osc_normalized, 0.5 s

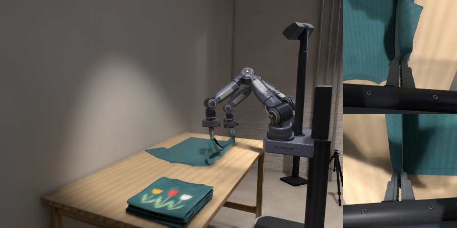R 464 -241 66, -26 0 -97, 97 0 -26, 4. L 466 267 156, -7 0 -100, -100 0 7, 2. Base. Camera -162 2023 604, 46 -87 -16, -88 -47 0

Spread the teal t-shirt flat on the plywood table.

[0.114, 0.001, -0.006, 0.001, 0.081, -0.001, 0.96, 0.325, 0.002, -0.035, 0.008, 0.014, 0.000, 0.96, 0.000, 0.000, 0.000]
